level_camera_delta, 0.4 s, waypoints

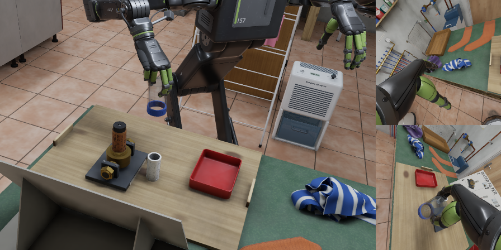R -17 569 984, 3 100 0, 60 -2 -80, 49, tips 14 15 124, 24 80 125, 6 79 125, -10 43 56, -22 42 51. L 456 413 990, 0 100 0, -43 0 90, 96, tips 15 12 123, 21 -106 124, 4 -106 125, -13 -107 122, -28 -104 102. Base. Camera 777, 7 57 82, 99 -12 0

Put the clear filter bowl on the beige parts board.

R507580510501548499485t502523495i499487498m500489498r500499500l501500500 L500500499 B500500500
